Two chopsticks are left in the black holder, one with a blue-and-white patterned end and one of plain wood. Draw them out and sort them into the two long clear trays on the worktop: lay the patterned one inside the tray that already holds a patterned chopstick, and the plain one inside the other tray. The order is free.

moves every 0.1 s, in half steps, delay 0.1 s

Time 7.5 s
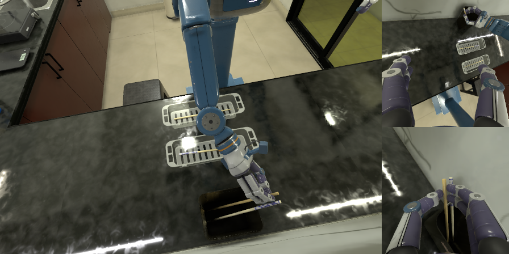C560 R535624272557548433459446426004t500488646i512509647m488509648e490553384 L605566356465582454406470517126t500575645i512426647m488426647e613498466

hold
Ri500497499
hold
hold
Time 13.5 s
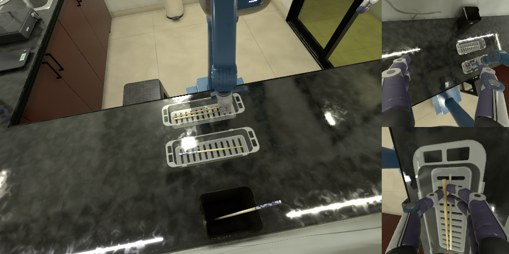C560 R517656365507597524517523404003t500489645i512509647m488509647e507530399 L605566356465582454406469517126t500575645i512426647m488426647e613498466

Rt500499500i500501500m500501500
Rt500497500i500503500m500503500
Rt500495500i500505500m500505500
Rt500495500i500506500m500506500
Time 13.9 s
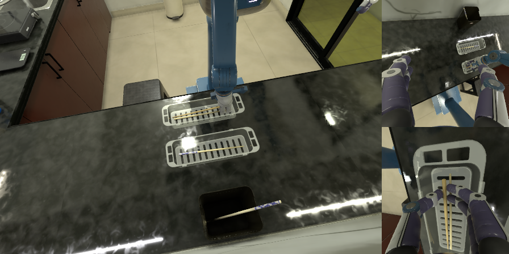C560 R517656365507597524517523404006t500487646i512510647m488510647e507530399 L605566356465582454406470517126t500575645i512426647m488426647e613498466

Rt500498500
hold
Ri500501500
hold
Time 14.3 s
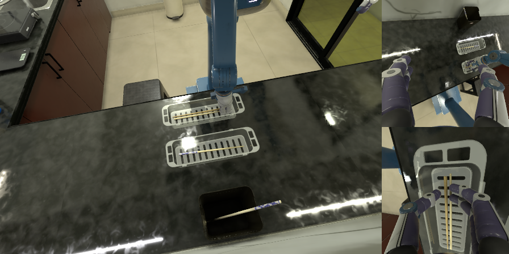C560 R517656365507597524517523404015t500483646i512516647m488515647e507530399 L605566356465582454406469517126t500575645i512426647m488426647e613498466

hold
R502488504m500500499
R502474504
R500446504498500498500
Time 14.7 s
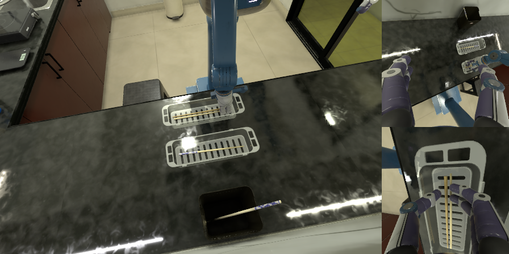C560 R517655365507597524517523404015t500483646i512516647m488515647e507530400 L605566356465582454406469517126t500575645i512426647m488426647e613498466

R500420500493502495500
R502404482487506489500
R502410460478510484500
R502426434474512480500
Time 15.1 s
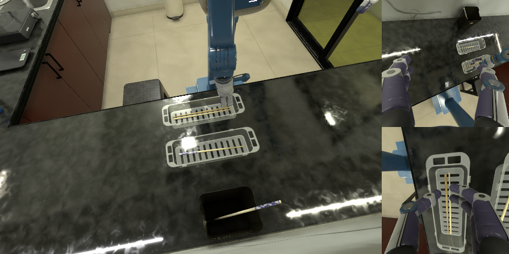C560 R518639362513598517515515402015t500483646i512516647m488515646e504520407 L605566356465582454406469517126t500575645i512426647m488426647e613498466

R501448420472512478500
R502464413470514477500
R502472415470514477500
R503476419470514479500
